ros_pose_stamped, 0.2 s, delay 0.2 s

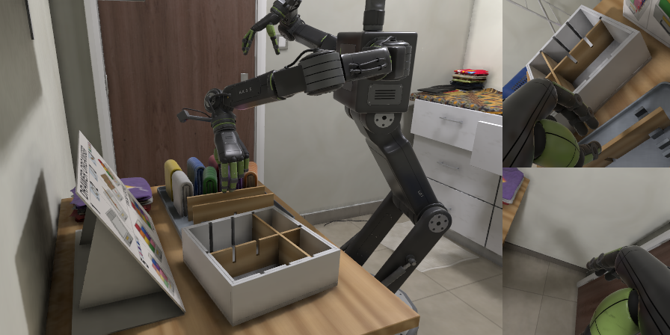R 364 -188 425, 0 0 -100, 100 0 0, 96, tips 15 -12 123, 21 106 124, 4 106 125, -13 107 122, -28 104 102. L 504 370 119, 0 0 -100, 26 -97 0, 12, tips 15 -33 125, 24 -60 125, 6 -61 125, -10 -40 66, -21 -39 59. Base. Camera 506 1311 488, -7 -94 -32, -100 7 0
right_pose: {position: {x: 0.3639, y: -0.1882, z: 0.4246}, orientation: {x: -0.707, y: -0.707, z: 0.001, w: 0.001}}
right_gripper: {position: 0.0960}
right_thumb: {thumb_x: 0.0150, thumb_y: -0.0120, thumb_z: 0.1231}
right_index: {index_x: 0.0211, index_y: 0.1057, index_z: 0.1242}
right_middle: {middle_x: 0.0040, middle_y: 0.1063, middle_z: 0.1253}
right_ring: {ring_x: -0.0125, ring_y: 0.1067, ring_z: 0.1216}
right_little: {little_x: -0.0281, little_y: 0.1044, little_z: 0.1022}
left_pose: {position: {x: 0.5040, y: 0.3704, z: 0.1190}, orientation: {x: -0.991, y: -0.131, z: 0.002, w: 0.002}}
left_gripper: {position: 0.0124}
left_thumb: {thumb_x: 0.0145, thumb_y: -0.0330, thumb_z: 0.1246}
left_index: {index_x: 0.0236, index_y: -0.0603, index_z: 0.1254}
left_middle: {middle_x: 0.0060, middle_y: -0.0606, middle_z: 0.1254}
left_ring: {ring_x: -0.0100, ring_y: -0.0404, ring_z: 0.0660}
left_little: {little_x: -0.0212, little_y: -0.0387, little_z: 0.0594}
base: {forward: 0.0000, left: 0.0000, turn_left: 0.000}

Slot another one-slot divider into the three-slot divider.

right_pose: {position: {x: 0.3639, y: -0.1883, z: 0.4246}, orientation: {x: -0.707, y: -0.707, z: 0.001, w: 0.000}}
left_pose: {position: {x: 0.5088, y: 0.3638, z: 0.1088}, orientation: {x: -0.987, y: -0.160, z: 0.002, w: 0.000}}
left_thumb: {thumb_x: 0.0146, thumb_y: -0.0331, thumb_z: 0.1247}
left_index: {index_x: 0.0236, index_y: -0.0604, index_z: 0.1254}
left_middle: {middle_x: 0.0059, middle_y: -0.0602, middle_z: 0.1253}
left_ring: {ring_x: -0.0101, ring_y: -0.0406, ring_z: 0.0653}
left_little: {little_x: -0.0209, little_y: -0.0387, little_z: 0.0594}
